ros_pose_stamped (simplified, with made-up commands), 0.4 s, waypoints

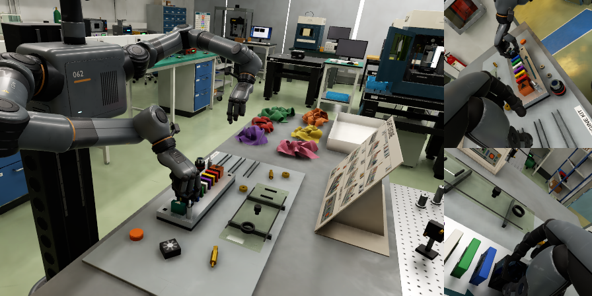R 501 -68 75, 1 -1 -100, 99 -14 1, 17, tips 17 23 123, 25 69 125, 6 45 63, -14 42 56. L 467 319 188, 0 0 -100, -17 99 0, 12, tips 17 -26 124, 25 -66 125, 6 -44 75, -13 -40 67. Base. Camera 888 -692 545, -38 83 -40, 89 44 7
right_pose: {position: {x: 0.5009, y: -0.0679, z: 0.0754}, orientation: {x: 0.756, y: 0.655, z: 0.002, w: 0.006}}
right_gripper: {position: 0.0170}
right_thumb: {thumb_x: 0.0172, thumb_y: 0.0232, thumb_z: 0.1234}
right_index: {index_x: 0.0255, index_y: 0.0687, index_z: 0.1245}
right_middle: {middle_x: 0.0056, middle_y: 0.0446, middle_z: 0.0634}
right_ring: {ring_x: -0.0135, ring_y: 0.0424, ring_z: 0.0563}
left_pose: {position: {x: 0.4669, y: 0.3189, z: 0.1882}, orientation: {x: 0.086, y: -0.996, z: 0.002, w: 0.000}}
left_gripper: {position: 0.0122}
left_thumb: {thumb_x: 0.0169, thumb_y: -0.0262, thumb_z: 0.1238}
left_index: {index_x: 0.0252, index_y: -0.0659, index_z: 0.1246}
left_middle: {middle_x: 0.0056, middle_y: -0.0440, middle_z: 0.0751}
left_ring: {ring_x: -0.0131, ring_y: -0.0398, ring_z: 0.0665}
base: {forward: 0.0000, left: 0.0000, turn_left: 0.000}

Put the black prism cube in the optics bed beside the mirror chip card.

right_pose: {position: {x: 0.5011, y: -0.0678, z: 0.0675}, orientation: {x: 0.756, y: 0.655, z: 0.002, w: 0.006}}
right_gripper: {position: 0.0206}
right_thumb: {thumb_x: 0.0168, thumb_y: 0.0200, thumb_z: 0.1236}
right_index: {index_x: 0.0256, index_y: 0.0718, index_z: 0.1249}
right_middle: {middle_x: 0.0056, middle_y: 0.0447, middle_z: 0.0634}
right_ring: {ring_x: -0.0134, ring_y: 0.0424, ring_z: 0.0562}
left_pose: {position: {x: 0.4668, y: 0.3190, z: 0.1885}, orientation: {x: 0.086, y: -0.996, z: 0.001, w: 0.000}}
left_gripper: {position: 0.0117}
left_thumb: {thumb_x: 0.0170, thumb_y: -0.0262, thumb_z: 0.1238}
left_index: {index_x: 0.0257, index_y: -0.0652, index_z: 0.1246}
left_middle: {middle_x: 0.0056, middle_y: -0.0441, middle_z: 0.0751}
left_ring: {ring_x: -0.0132, ring_y: -0.0398, ring_z: 0.0666}
